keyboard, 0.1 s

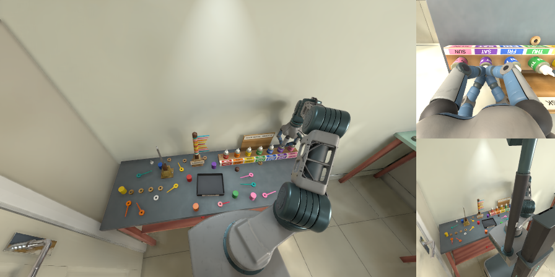R 467 683 590, 0 100 0, -80 0 61, 2, tips 0 -11 156, 11 0 157, 0 10 157, -10 0 157. Base. Camera 788, 0 73 68, 100 0 0

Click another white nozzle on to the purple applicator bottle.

> z8 thumb 0 -3 0 index 3 0 0 middle 0 3 0 ring -3 0 0
